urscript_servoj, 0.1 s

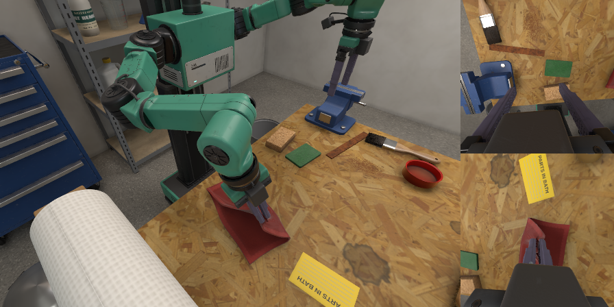R joints 76 48 -62 71 85 -86 34, 598 -299 109, 21 25 -95, -21 -93 -29, 5. L joints 114 26 -97 75 110 -99 49, 537 126 231, 0 0 -100, 0 -100 0, 80. Torso joints 652. Camera 743 -539 540, -52 52 -67, 72 69 -2
servoj([1.3228, 0.8402, -1.0889, 1.2408, 1.4809, -1.5041, 0.5894]) # right
rq_move(240) # right
servoj([1.9941, 0.4594, -1.6987, 1.3162, 1.9204, -1.7264, 0.8587]) # left
rq_move(0) # left
set_torso([0.652])

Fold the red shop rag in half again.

servoj([1.3069, 0.8463, -1.0840, 1.2099, 1.4834, -1.4840, 0.5574]) # right
rq_move(233) # right
servoj([1.9939, 0.4579, -1.6988, 1.3145, 1.9203, -1.7265, 0.8588]) # left
